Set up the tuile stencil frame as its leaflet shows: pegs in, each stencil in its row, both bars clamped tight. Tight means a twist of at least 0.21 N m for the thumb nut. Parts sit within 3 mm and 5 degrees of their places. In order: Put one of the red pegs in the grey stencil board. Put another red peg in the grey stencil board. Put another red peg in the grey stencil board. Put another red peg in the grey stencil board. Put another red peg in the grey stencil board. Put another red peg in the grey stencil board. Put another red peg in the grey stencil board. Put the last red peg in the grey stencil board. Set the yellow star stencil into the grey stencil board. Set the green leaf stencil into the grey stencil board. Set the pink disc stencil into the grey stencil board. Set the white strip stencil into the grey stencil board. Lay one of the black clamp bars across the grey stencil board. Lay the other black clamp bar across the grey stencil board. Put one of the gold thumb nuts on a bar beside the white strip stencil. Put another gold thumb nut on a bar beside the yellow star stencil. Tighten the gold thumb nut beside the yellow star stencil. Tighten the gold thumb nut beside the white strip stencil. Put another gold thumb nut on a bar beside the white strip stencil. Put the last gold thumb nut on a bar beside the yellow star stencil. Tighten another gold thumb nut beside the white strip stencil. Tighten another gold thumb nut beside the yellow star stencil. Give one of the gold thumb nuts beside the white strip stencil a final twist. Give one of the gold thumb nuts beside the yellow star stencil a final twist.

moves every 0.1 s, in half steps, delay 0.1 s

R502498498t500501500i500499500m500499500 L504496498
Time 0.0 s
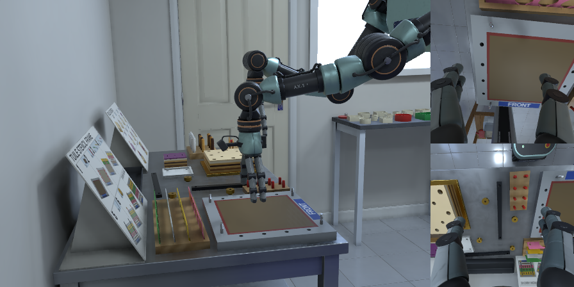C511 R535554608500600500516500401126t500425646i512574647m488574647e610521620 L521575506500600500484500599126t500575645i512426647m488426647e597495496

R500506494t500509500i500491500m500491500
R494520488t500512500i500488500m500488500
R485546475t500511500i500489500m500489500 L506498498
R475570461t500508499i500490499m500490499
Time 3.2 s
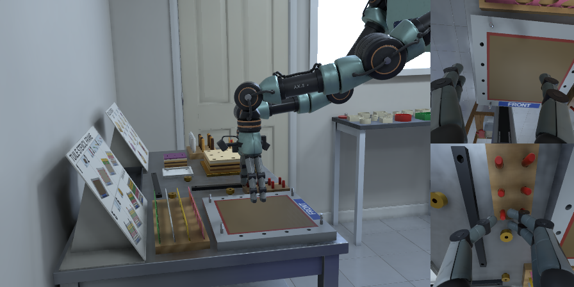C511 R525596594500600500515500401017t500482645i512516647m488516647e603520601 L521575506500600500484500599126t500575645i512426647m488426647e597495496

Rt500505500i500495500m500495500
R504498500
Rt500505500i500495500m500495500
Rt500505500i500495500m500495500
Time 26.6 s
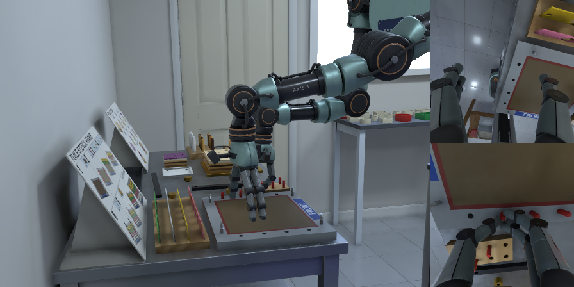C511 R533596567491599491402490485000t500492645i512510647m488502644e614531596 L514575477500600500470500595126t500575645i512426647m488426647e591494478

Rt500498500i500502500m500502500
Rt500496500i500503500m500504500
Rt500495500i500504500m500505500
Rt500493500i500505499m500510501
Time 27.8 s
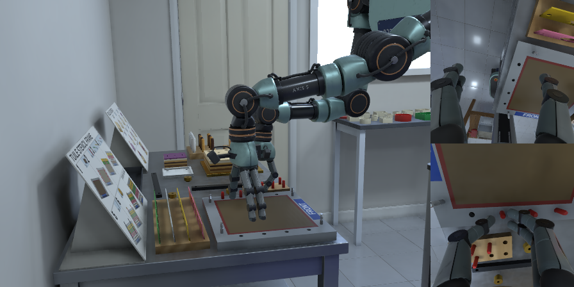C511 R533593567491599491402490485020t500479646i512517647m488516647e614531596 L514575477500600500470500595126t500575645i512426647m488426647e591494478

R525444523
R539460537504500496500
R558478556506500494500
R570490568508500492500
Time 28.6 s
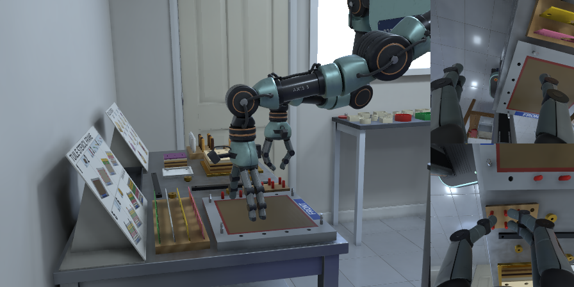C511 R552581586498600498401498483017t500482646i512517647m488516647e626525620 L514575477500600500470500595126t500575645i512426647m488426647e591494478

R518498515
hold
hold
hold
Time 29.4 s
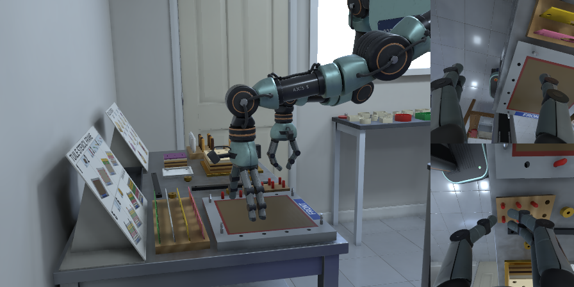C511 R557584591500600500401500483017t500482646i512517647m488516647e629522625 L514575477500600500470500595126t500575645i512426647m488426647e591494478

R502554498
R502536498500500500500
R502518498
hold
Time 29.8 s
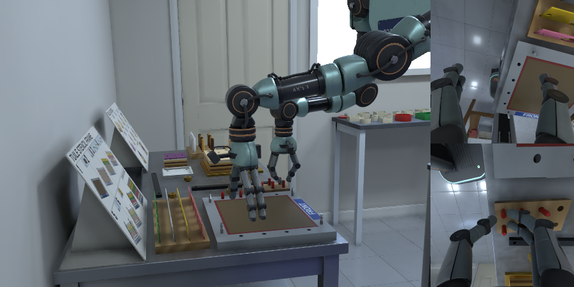C511 R557595591500600500401500483017t500482646i512517647m488516647e630525620 L514575477500600500470500595126t500575645i512426647m488426647e591494478

hold
R502498500
Rt500505500i500496500m500495500
Rt500506500i500495500
Rt500506500i500495500m500494500
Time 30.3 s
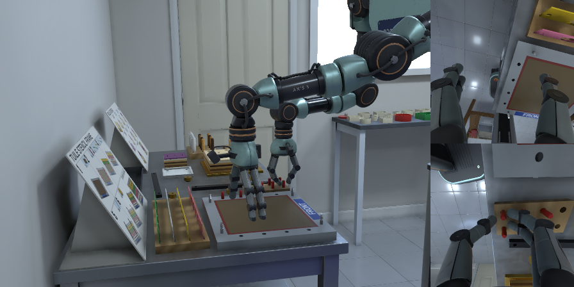C511 R557596591500600500401500483016t500483646i512516647m488516647e630525619 L514575477500600500470500595126t500575645i512426647m488426647e591494478

Rt500506500i500495500m500494500
Rt500506500i500495500m500494500
Rt500503500i500498500m500494500
Rt500503499i500497499m500498499
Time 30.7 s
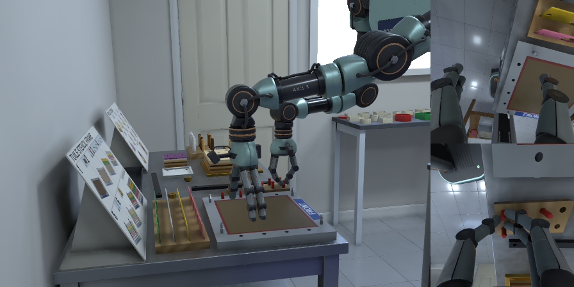C511 R557596591500600500401500483003t500490646i512512647m488508647e630525619 L514575477500600500470500595126t500575645i512426647m488426647e591494478

Rt500506497i500494497m500497498
Rt500509495i500491496m500496497
hold
Rt500509496i500489496m500496498
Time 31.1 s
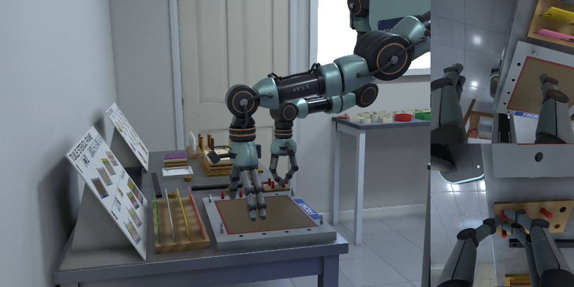C511 R557596591500600500401500483000t500492645i512511647m488504645e630525619 L514575477500600500470500595126t500575645i512426647m488426647e591494478

hold
R502494500t500508497
R504480500
R504462498
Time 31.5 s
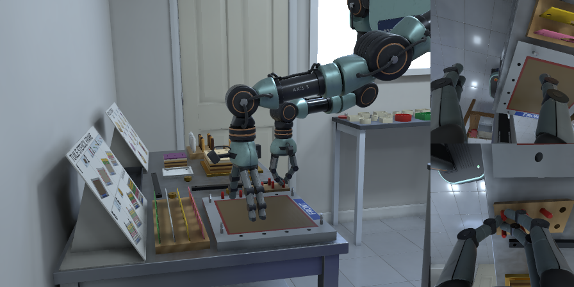C511 R557596591500600500401500483000t500493645i512512647m488502644e630525620 L514575477500600500470500595126t500575645i512426647m488426647e591494478

R502436498
R500418494
R495422482498500502500
R487442466496500504500
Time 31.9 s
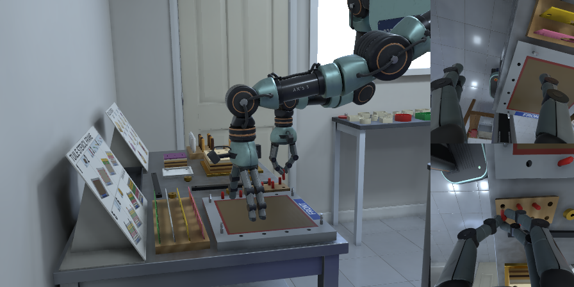C511 R557584591500600500401500483000t500493645i512512647m488502644e629523625 L514575477500600500470500595126t500575645i512426647m488426647e591494478

R478464441494500506500
R471484423492502508500
R471500419492502508500
R476514431492500508500
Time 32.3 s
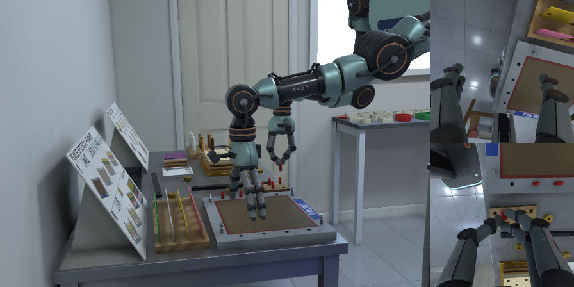C511 R552576580496600495401495484000t500493645i512512647m488502644e627527615 L514575477500600500470500595126t500575645i512426647m488426647e591494478

R484534453494500506500
R493552474496500504500
R498554490
R500542498
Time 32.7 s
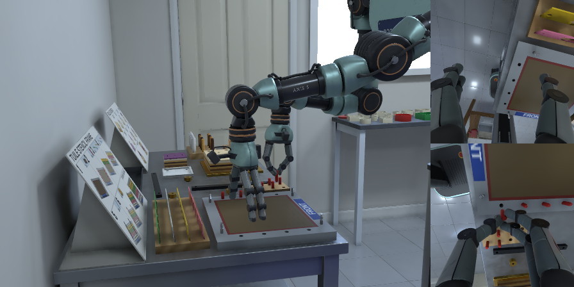C511 R548583569492599491402491484000t500493645i512512647m488502644e627531601 L514575477500600500469500595126t500575645i512426647m488426647e591494478

R502524500
hold
hold
hold
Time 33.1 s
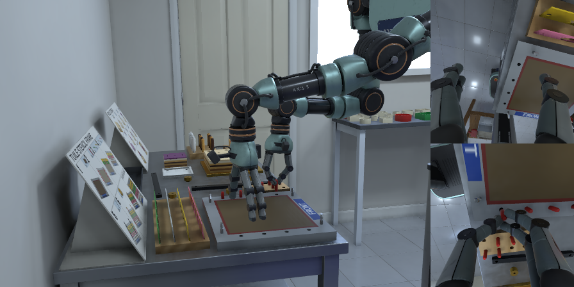C511 R547589569492599491402491484000t500493645i512512647m488502644e628531600 L514575477500600500470500595126t500575645i512426647m488426647e591494478

R502500500502500500500t500507497i500488495
R504506500506500500500
R504508498506500500500
R502508498
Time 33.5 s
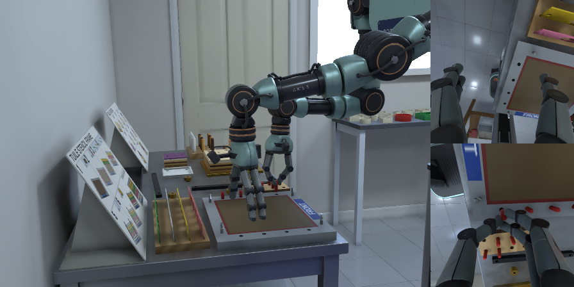C511 R548590569492599493402491484000t500493645i512511647m488502644e628531599 L514575477500600500470500595126t500575645i512426647m488426647e591494478

R502510498
R502512500
R502510500
R502508500
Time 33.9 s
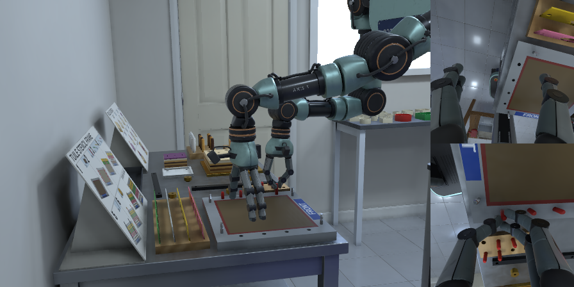C511 R548593569492599494402491484000t500493645i512511647m488502644e628531598 L514575477500600500470500595126t500575645i512426647m488426647e591494478

R504510500
R504510500
R502510498
R502508498
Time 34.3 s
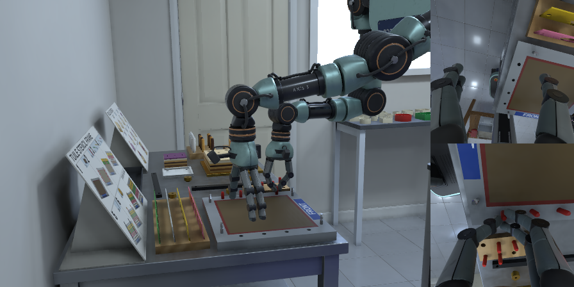C511 R548595569492599494402491484000t500493645i512511647m488502644e628531597 L514575477500600500470500595126t500575645i512426647m488426647e591494478

hold
hold
R502502500t500504498i500492497m500498499
Rt500501500i500498500m500499500
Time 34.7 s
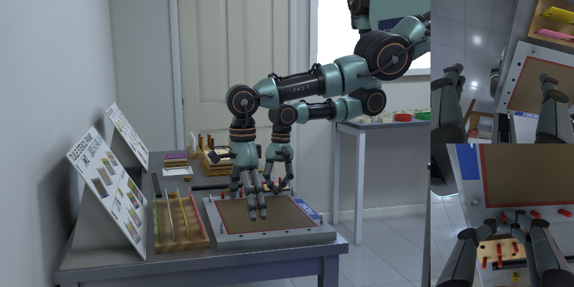C511 R548596569492599494402491484000t500493645i512511647m488502644e628531597 L514575477500600500470500595126t500575645i512426647m488426647e591494478

Rt500499500i500501500m500501500
Rt500498500i500503500m500503500
Rt500497500i500503500m500504500
Rt500494500i500505500m500507501
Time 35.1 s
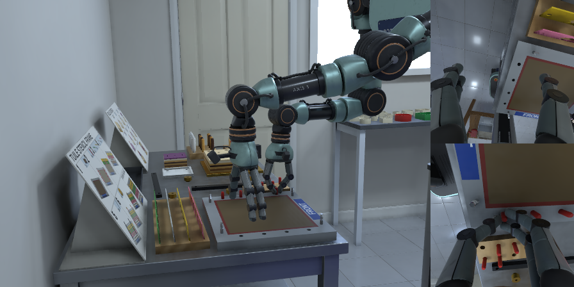C511 R548596569492599494402491484000t500491645i512513647m488503644e628531597 L514575477500600500470500595126t500575645i512426647m488426647e591494478

Rt500492500i500505499m500510501
Rt500492500i500502499m500509501
Rt500494500m500507501
Rt500496500i500499500
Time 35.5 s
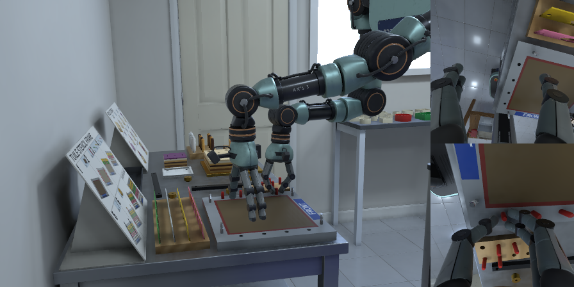C511 R548596569492599494402491484014t500484645i512518647m488512645e628531597 L514575477500600500470500595126t500575645i512426647m488426647e591494478

R502492500t500497500m500502501
R502472500
R504452504t500501500
R506434514502500500500t500502500
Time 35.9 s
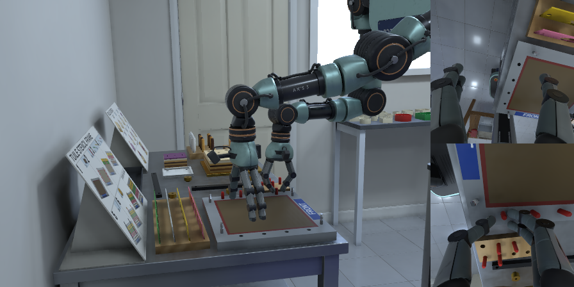C511 R548594569492599494402491484020t500480645i512517647m488516646e628531597 L514575477500600500470500595126t500575645i512426647m488426647e591494478

R509436532502500498500
R516454561504500494500
R523476589504500492500
R526490609506500492500
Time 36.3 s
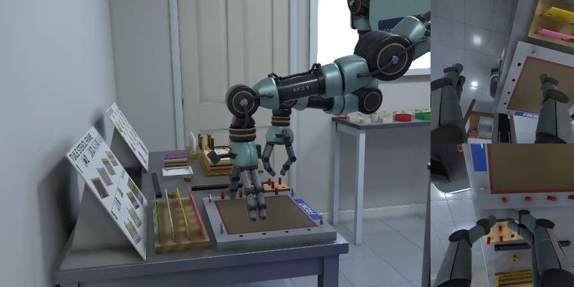C511 R549582576493600496402493484018t500482645i512517647m488516647e628529607 L514575477500600500470500595126t500575645i512426647m488426647e591494478

R526496613506500492500
R523496591504500492500
R516496557502500494500
R509496524
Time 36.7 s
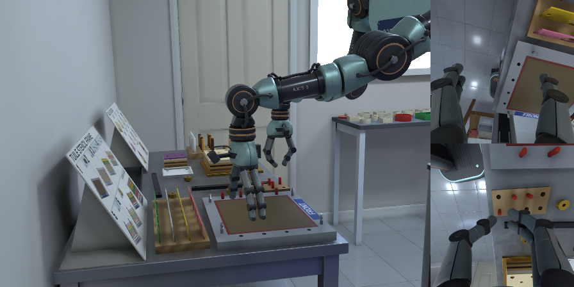C511 R554581597499600499401499484018t500482645i512517647m488516647e625517635 L514575477500600500470500595126t500575645i512426647m488426647e591494478

hold
R502498498
hold
hold
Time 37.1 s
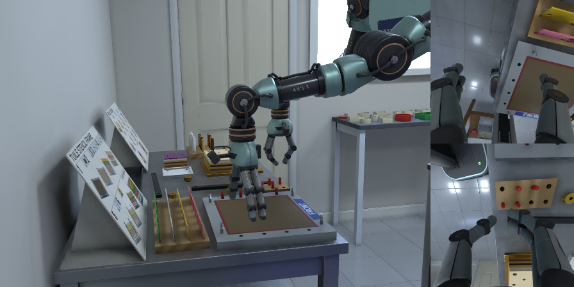C511 R555581600500600500401500484018t500482645i512517647m488516647e625514639 L514575477500600500470500595126t500575645i512426647m488426647e591494478

R502512500
R502530500
R502550500
R502560500
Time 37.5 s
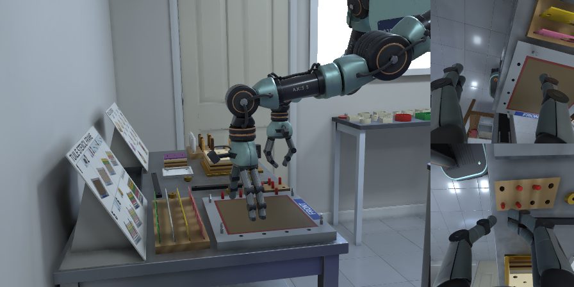C511 R555584601500600500401500484018t500482645i512517647m488516647e625515637 L514575477500600500470500595126t500575645i512426647m488426647e591494478

R502554498
R502538498
R502518500
hold
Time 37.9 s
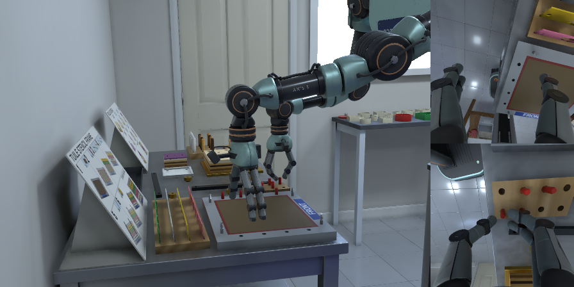C511 R555595601500600500401500484018t500482645i512517647m488516647e627520630 L514575477500600500470500595126t500575645i512426647m488426647e591494478

hold
hold
R504498496t500503500i500496500m500496500
Rt500504500i500495500m500495500
